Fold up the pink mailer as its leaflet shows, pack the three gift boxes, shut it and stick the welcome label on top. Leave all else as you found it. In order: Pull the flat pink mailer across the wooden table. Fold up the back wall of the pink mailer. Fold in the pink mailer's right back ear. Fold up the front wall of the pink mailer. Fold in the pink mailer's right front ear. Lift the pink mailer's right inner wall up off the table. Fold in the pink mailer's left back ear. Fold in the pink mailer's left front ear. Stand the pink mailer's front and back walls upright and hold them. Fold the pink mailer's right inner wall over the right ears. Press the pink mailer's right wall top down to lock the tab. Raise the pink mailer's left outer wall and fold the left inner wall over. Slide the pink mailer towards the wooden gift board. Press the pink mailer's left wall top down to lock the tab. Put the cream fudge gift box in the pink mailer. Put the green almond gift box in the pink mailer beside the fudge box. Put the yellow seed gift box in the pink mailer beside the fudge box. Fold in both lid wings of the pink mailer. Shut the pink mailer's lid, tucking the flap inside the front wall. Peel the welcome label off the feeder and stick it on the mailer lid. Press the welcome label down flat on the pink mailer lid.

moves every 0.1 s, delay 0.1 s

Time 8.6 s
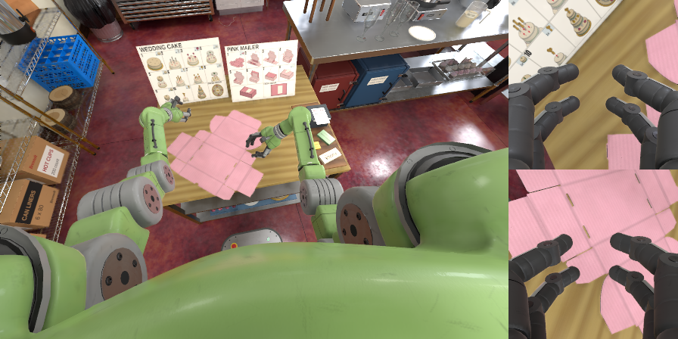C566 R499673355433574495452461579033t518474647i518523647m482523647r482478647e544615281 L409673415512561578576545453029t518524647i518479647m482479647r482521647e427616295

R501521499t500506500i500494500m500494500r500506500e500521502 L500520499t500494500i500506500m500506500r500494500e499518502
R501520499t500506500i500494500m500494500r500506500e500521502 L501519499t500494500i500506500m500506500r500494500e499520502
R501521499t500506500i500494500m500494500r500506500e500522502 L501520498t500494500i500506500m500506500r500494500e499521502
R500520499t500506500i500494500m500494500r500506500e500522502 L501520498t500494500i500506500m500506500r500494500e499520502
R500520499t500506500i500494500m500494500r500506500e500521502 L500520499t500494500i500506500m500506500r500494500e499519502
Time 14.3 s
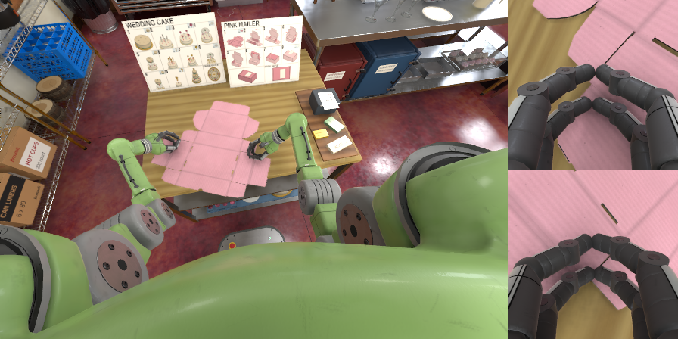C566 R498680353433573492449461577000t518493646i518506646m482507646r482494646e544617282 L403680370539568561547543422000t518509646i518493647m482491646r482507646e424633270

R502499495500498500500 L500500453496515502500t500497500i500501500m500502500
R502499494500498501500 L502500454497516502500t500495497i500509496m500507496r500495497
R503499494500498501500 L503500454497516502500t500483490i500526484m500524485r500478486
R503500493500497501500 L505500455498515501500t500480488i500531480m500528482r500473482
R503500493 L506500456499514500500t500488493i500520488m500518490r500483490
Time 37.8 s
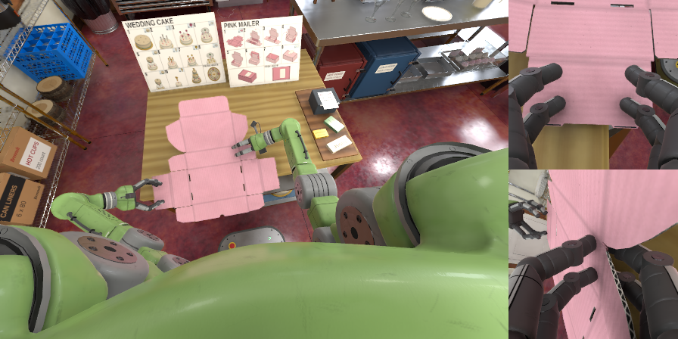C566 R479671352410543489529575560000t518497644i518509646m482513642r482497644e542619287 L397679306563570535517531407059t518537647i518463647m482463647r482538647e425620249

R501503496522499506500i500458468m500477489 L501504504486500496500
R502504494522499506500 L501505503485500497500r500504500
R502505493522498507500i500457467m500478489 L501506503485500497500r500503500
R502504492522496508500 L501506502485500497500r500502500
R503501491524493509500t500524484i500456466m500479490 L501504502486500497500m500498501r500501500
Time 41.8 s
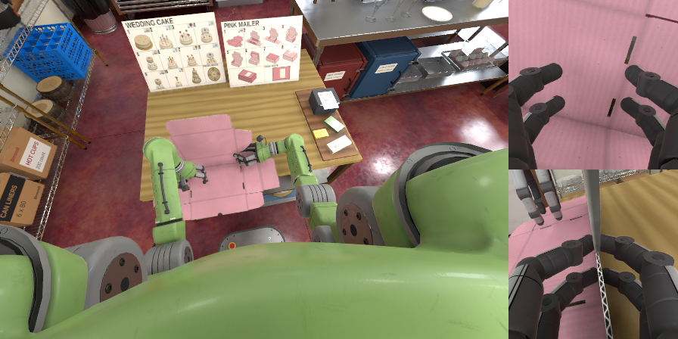C566 R480673345403521489493519598000t518496644i518508645m482513643r482500644e544627282 L439674318508600501405508471059t518537647i518463647m482462647r482538647e446622242

L532527509501509506500
R500500500499501500500 L512526500
R500500501495505497500i500457466m500482494r500531476e500499500 L501516497500500499500e500510498
R499498504491509495500m500480493 L499512495
R498499506488512494500 Lm500498501
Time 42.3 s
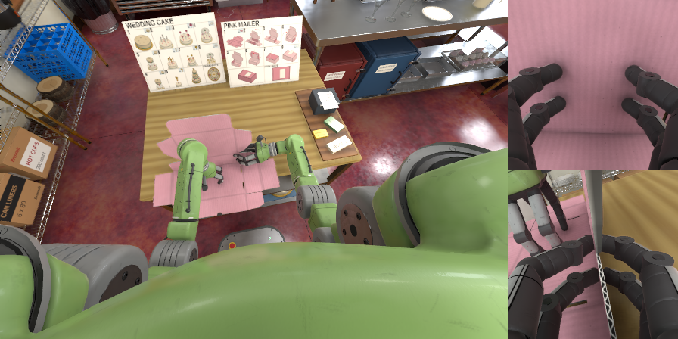C566 R480674346403523492498524597000t518496644i518508645m482514643r482501643e543627282 L450683322500600502401500483058t518537647i518463646m482464646r482539646e447626244

R498499506488512494500 L499512496i500499501
R498498504493508496500 Lr500498501
R499498502i500457465m500478491r500529477
Lm500497501
Li500498502
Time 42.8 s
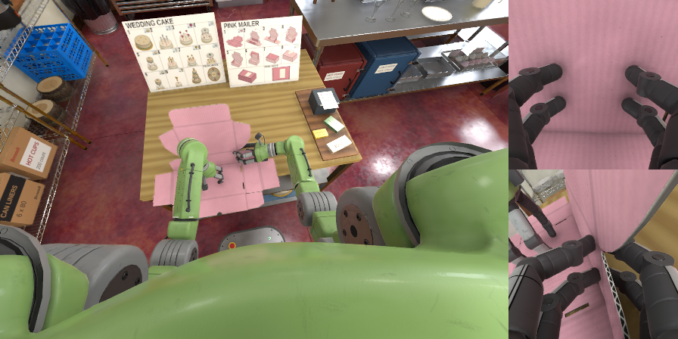C566 R480674348404529501513537592000t518497644i518509645m482515644r482501643e543626276 L450683322500600502401500483059t518537646i518463646m482464646r482539646e447627245

Rt500520487i500465476m500483494r500523484 Lt500501500
Rt500507496i500486494m500494498r500508495 Lr500497501
Rt500499500i500500501m500501500r500499500 Lm500496501
Ri500501500m500501500
Rt500499500i500501499m500501500r500499499
Rt500498500i500501499m500502500r500498500 Lt500500501m500496501
Rt501492500i500504499m500506500r500492500
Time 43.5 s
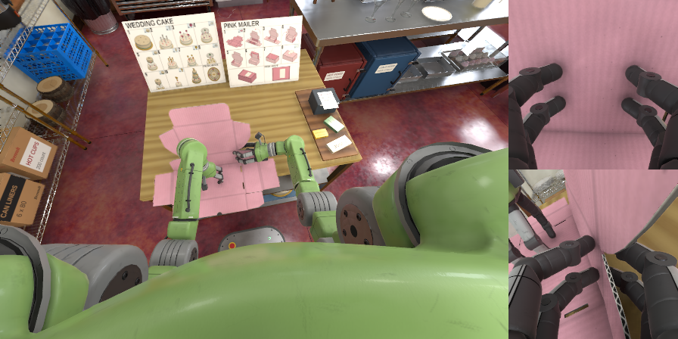C566 R480673348404529502513537592002t518495644i518512646m482517645r482499644e543626276 L450683322500600502401501483059t518538646i518463646m482463647r482539646e447627245

Rt501490501i500507500m500510501r500486502 Li500497502m500496501r500496501
Rt500491502m500511502r500487502
Ri500503501m500509502r500490502 Lt500501500
R502500500t500497501m500506501 Lm500496500
R513499504498501499500m500504501
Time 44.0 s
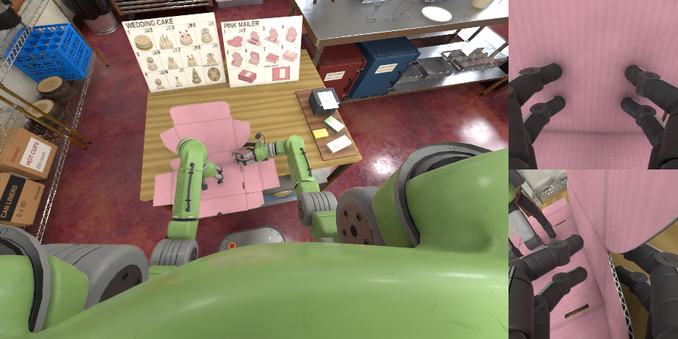C566 R480673348404529502513537592019t518483646i518518646m482529646r482484646e543626276 L450682322500600502401500483059t518537647i518463646m482463647r482538647e448626245

R526497510497502499500m500500501 Lm500496500
R532496513497503499500m500497500
R533496513497503499500m500494499
R533496512497502498500m500494499
R533495513499501498500t500502500i500497500m500497500r500502500 Lm500501500
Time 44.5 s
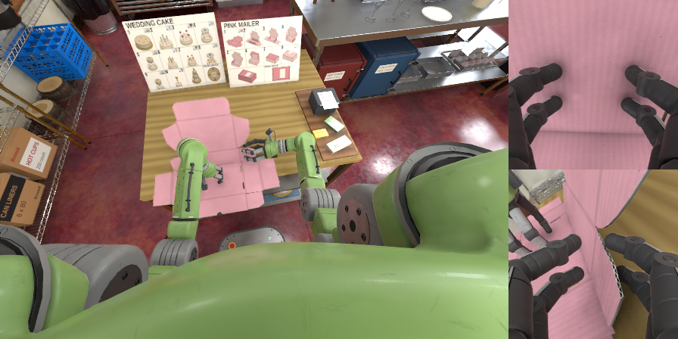C566 R493672353405530504517540590021t518482646i518519647m482529647r482482646e546625279 L450682322500600502401500483059t518537647i518463646m482460647r482538647e447626245

R531496516508496496500t500504500i500495500m500495500r500504500 Lt500501500
R528497519519490493500t500504500i500495500m500495500r500504500
R519498519526485492500t500504500i500495500m500495500r500504500 Lm500502500
R510499517529483492500t500504500i500495500m500495500r500504500 Lt500501500i500496502m500503500
R504500514531483492500t500504500i500495500m500495500r500504500
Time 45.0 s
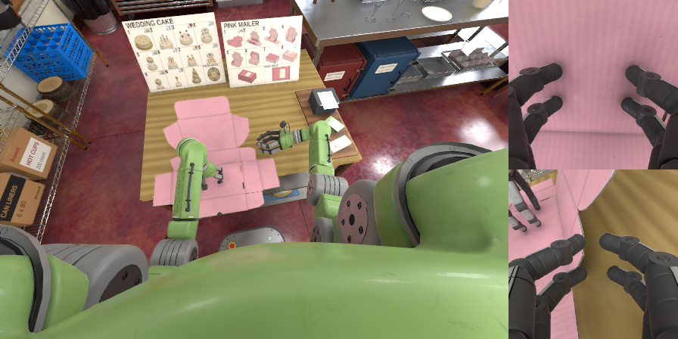C566 R508670361408538501508518598011t518486646i518513647m482521647r482486646e551622289 L450682322500600502401500483059t518538647i518463646m482460647r482538647e447626245

R501500513531483493500t500504500i500495500m500495500r500504500
R499500512531483493500t500504500i500495500m500495500r500504500 Lt500499500m500502500r500495501
R498501511531483492500t500504500i500495500m500495500r500505500
R496503508530483492500t500504500m500495500r500505500 Lm500502500
R493504506530483492500m500495500r500504500
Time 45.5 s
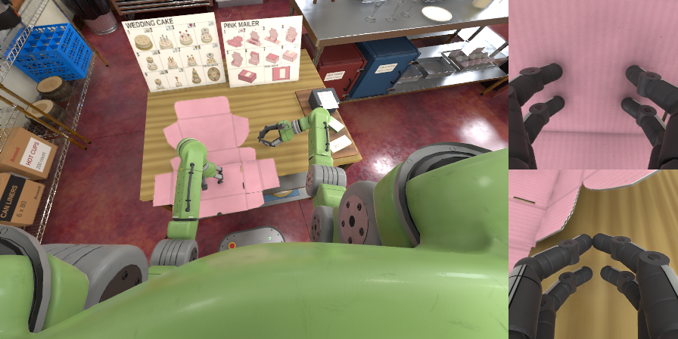C566 R510671368414552498476463590000t518492647i518507647m482514647r482492646e551622295 L450682322500600502401500483059t518538647i518463647m482462647r482538647e447626245

R488505502530482492500t500503500m500495500 Li500495502r500495500
R483507497530482492500m500495500
R476511485527481491500m500494500 Lm500501499
R472514472524482491500t500504498i500494497m500496498r500504498
R479511461517485494500t500505498i500493497m500496498r500505498
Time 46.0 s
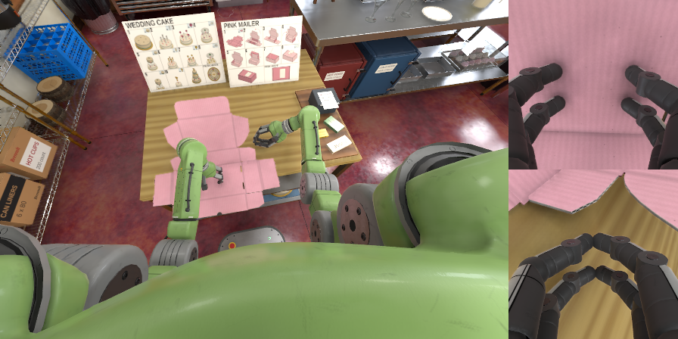C566 R502675367424565502443432546000t518494648i518507648m482508647r482495647e546627290 L450682322500600501401501483059t518537647i518463646m482463647r482538646e447626245

R490507453509489497500r500506498 Lm500499500r500495500
R494504449505492500500t500505498i500492497m500495498r500506498 Lt500501500
R490503451505494503500
R476501460508494506500m500495498r500505498 Li500495502
R462499471511494508500i500493497
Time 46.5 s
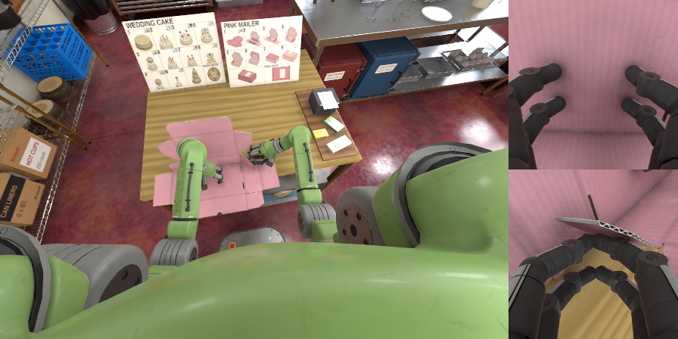C566 R496678346427569502433429521000t518495647i518507648m482508647r482496647e544633266 L450682322500600501401501483059t518537647i518462646m482463646r482538646e447626245

R454499482509495507500t500504498i500494497 Lr500494501
R457499491505497505500m500496498
R491498498502499503500 Lt500501500
R529496502i500493497m500496498r500505497
R549496504
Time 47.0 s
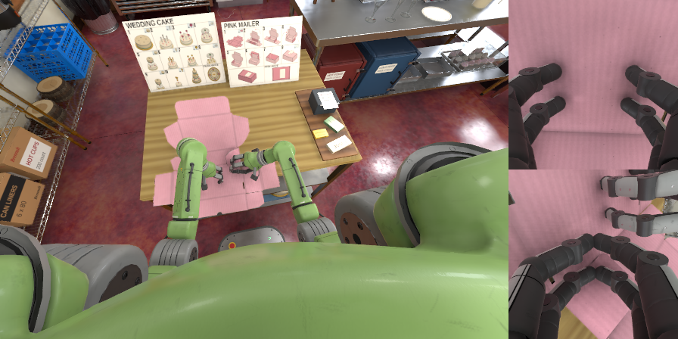C566 R478678335421561505439421504000t518495647i518507647m482508647r482496647e544635257 L450682322500600502401501483060t518538647i518462647m482463646r482537647e448626245

R549496505i500494497
R531499503t500503498
R511500502
Lr500495500
hold
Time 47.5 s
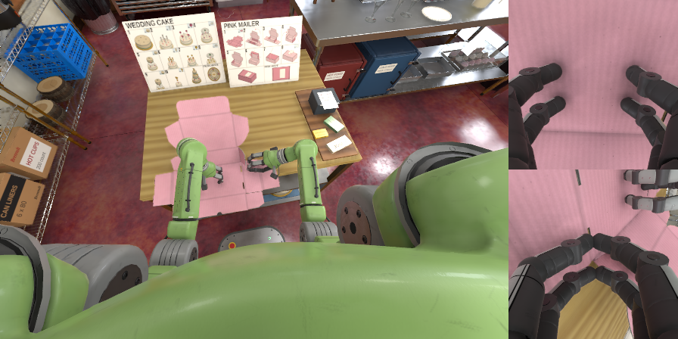C566 R496676336420560505440420504000t518494647i518506647m482508646r482496646e544634256 L450682322500600502401500483060t518538647i518462647m482463646r482538647e447626245

R500500500t500503498
Ri500495498m500496498
R500501501r500504498
Lt500499500
R500501501
hold
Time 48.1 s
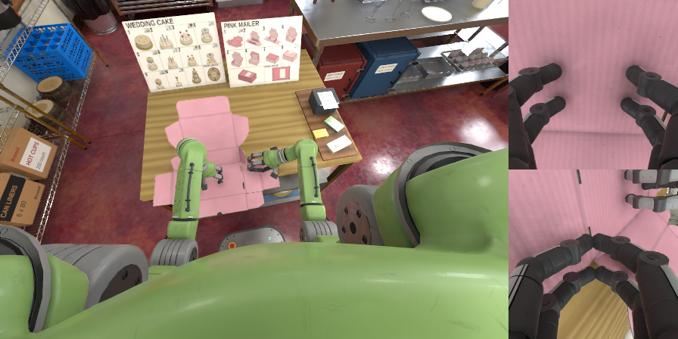C566 R496676336420560505440420505000t518494646i518506647m482508646r482496646e545634257 L450682322500600502401501483060t518538647i518462647m482463646r482538646e448626245

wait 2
Rt500503498 L501512497 B499500500
L501512498 B498501500
Ri500496498 L502512499 B497503500
Rt500503499 L503512500 B496504499
Rm500497498 L503512501 B495504499
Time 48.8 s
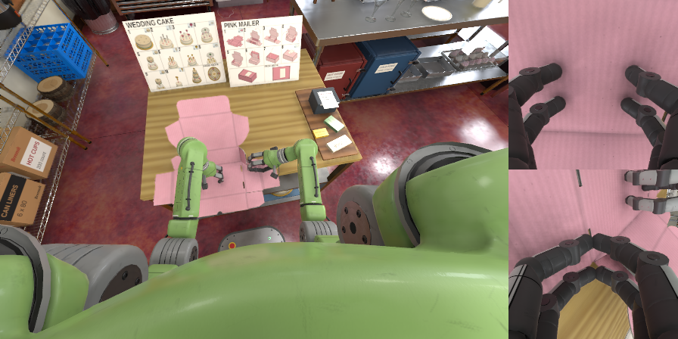C566 R496676336420560505440420505000t518494646i518506647m482508646r482496646e544634257 L450682323500600501401501483059t518537647i518462647m482463646r482538646e447626246

Rt500502499 L503512502 B495505499
Rr500503498 L505512503 B494506499
L505512504r500495501 B493507499
L505512505 B492507499
L506512506499499500500i500494501 B491508499
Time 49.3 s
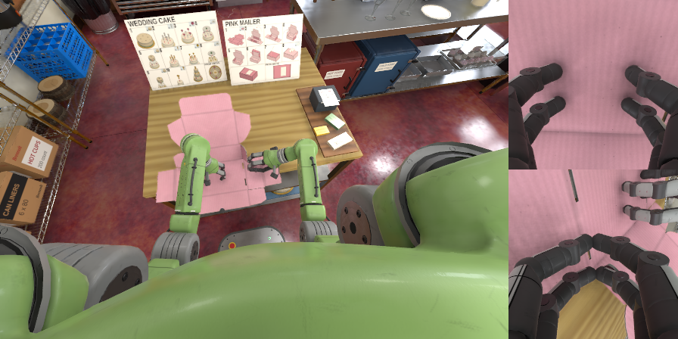C566 R496676336420560505440420505000t518493646i518506646m482509646r482496645e545634257 L453682327500600501401501483059t518537647i518463647m482463646r482538647e448626250

L506512507 B490509499
L507512508 B490510499
L507512509 B489510498
L507512509i500494502 B489510498
L507512510 B488510498
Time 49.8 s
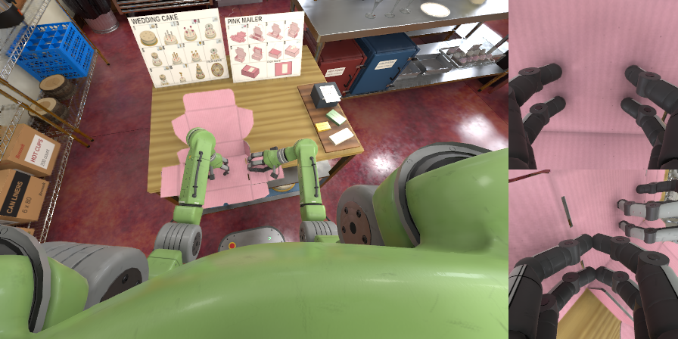C566 R496676336420560505440420505000t518493646i518506646m482509646r482496645e545634258 L456682333500600502402500482059t518537647i518462646m482463646r482538647e449626256

L508512511 B488511499
L509512511499499500500r500494500 B488512499
L508512511 B488512498
L507512511498499499500i500493502 B487511498
L508512512 B487511498
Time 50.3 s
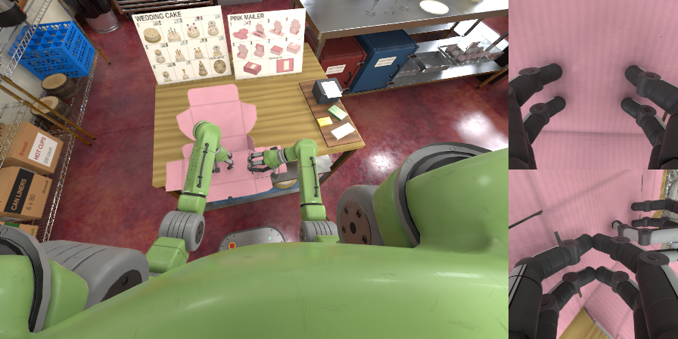C566 R496676336420560505440420505000t518493646i518506646m482509646r482496645e545634258 L461683341500600502402500482059t518537647i518463646m482463646r482538646e451624264

L509512511499499500500t500501500 B488511498
L508512511 B488511498
L508512511i500492502 B488511498
L508512511 B488511498
L507512510 B489511499
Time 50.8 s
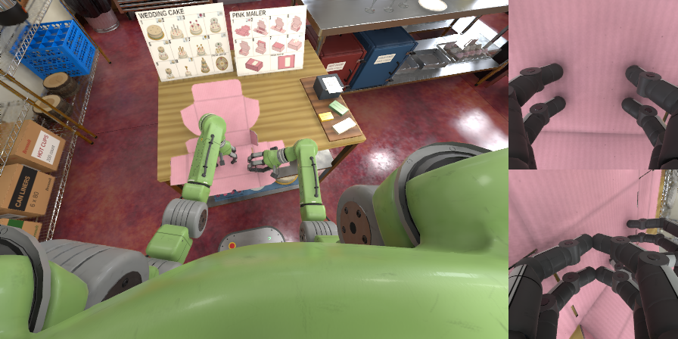C565 R496676336420560505440420505000t518493646i518506646m482509646r482496645e545634257 L464683347500600501402500481058t518538646i518464646m482463646r482539646e452622271

L507512509499499500500i500491502r500492500 B489510499
L506512509r500492501 B490509499
L506512508i500491503 B490509498
Ri500497498 L506512507499499500500 B491508498
L505512506 B492507499
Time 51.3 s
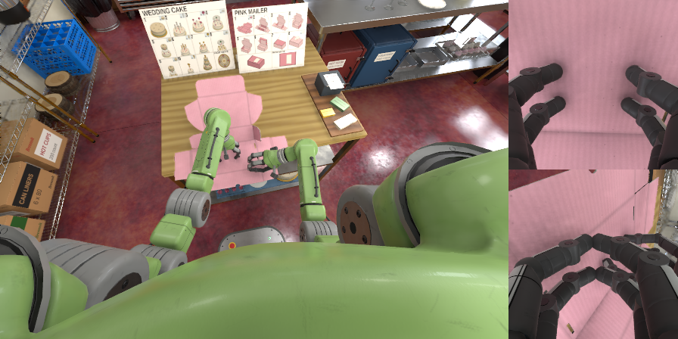C565 R496676336420560505440420505000t518493646i518506646m482509646r482496645e545634258 L468682354500600501402500481058t518538646i518464646m482463646r482539647e455620278

L505512505i500490502 B493507499
L504513504i500489502r500492500 B494506499
L504513503 B495505499
L503513502499499500500 B496504500
L503513501i500489501 B496503500
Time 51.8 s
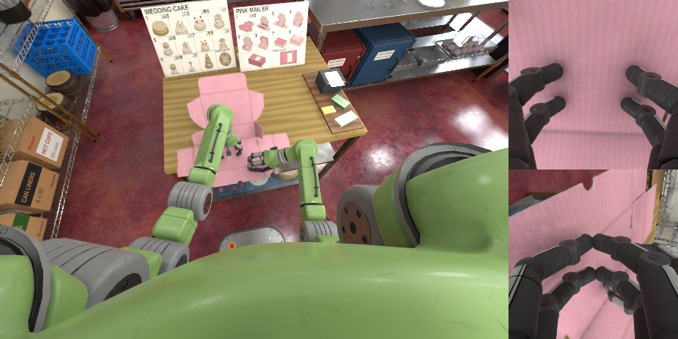C565 R496676337420560505440420504000t518493646i518506646m482509646r482496645e545634257 L470682358500600501402500481059t518538646i518463647m482463646r482538647e456618282

L502513500 B497502500
Li500489501r500492499
hold
L501512497
Li500488502r500494500
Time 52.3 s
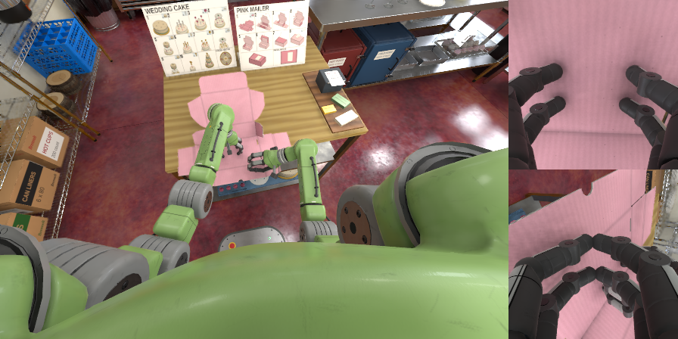C566 R496676336420560505440420505000t518493646i518506646m482509646r482496645e545634257 L471683359500600502402501481059t518538646i518463646m482463646r482535646e456618283

Lt500499500r500496500
hold
Li500487502r500497501
Lr500498501
hold
Lr500499501
Ri500496499 Lt500499501i500486502r500500501
R502500502500497496500 L500502500500500500500
R506498507501490486500 L500506499r500501501
R507496509503485478500 L500511498
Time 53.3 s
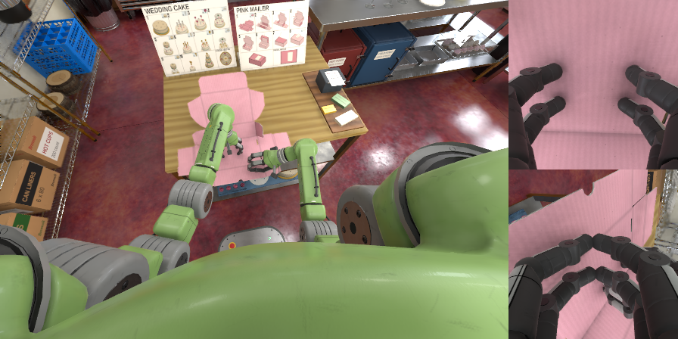C566 R497676337422562504438422504000t518493646i518506646m482509646r482496645e545634258 L471682359501600501402501481061t518538647i518461647m482463646r482535647e456618283

R504495504503484474500 L500516495r500502500
R497498493503488472500 L499519494t500500499i500492501r500503500
R486500477506494472500 L499519494i500493501
R481502464512500477500 Li500494501r500503500
R485504457521503486500
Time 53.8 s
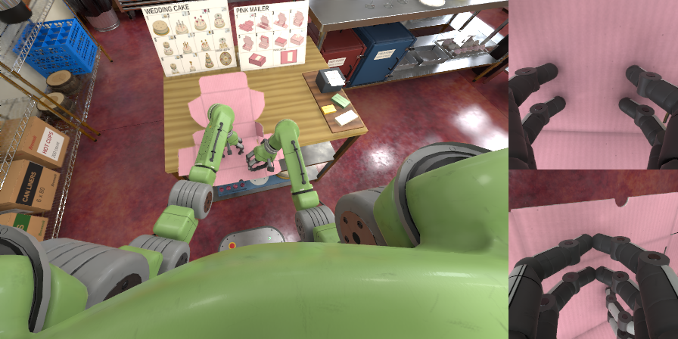C566 R497676334458591495411458483000t518493646i518506646m482509646r482496645e542630264 L471683359501600502402501482064t519538646i518459647m482463646r482536646e456618283

R492506456528503494500 Li500495502r500504501
R498510459531502499500 Lt500499501i500496502
R501517467528501502500 Li500497502
R501530479521500502500 Li500498501r500505501
R498540496512500502500 Li500498502
